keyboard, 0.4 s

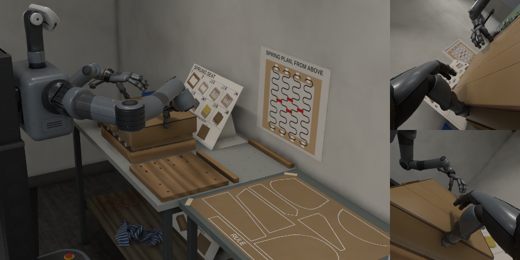R -128 810 2130, -21 89 42, -38 -47 80, 86, tips 17 -3 125, 28 100 125, 6 100 125, -13 40 66. L -260 799 2390, 65 76 -4, -71 61 35, 87, tips 19 3 125, 28 -100 125, 6 -100 125, -17 -100 121. Base. Camera 960, 0 38 93, 100 -1 0

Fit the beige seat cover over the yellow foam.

R> d1 f22 s3 x17 thumb 0 -3 0 L> a2 f23 w3 x17 thumb -2 2 0
